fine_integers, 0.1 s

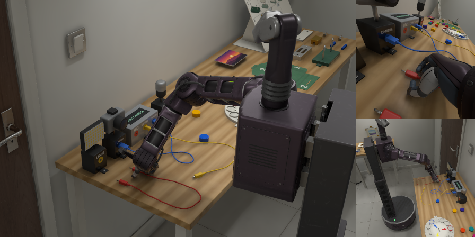R 535 -243 1, 45 -5 -89, -11 -99 0, 16, tips 14 20 90, 14 59 91, 6 37 62, -9 34 56, -18 32 50. Base. Camera -153 1075 1128, 32 -79 -52, -92 -39 2
53464,-24276,90,30302,-1652,7206,1581,1400,1959,9034,1398,5925,9132,552,3675,6246,-866,3367,5552,-1811,3232,5028,0,0,0

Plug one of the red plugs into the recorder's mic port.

53480,-24295,99,30302,-1647,7226,1407,1455,2205,9035,1442,5672,9134,500,3707,6287,-877,3340,5533,-1786,3235,5030,14,-6,5
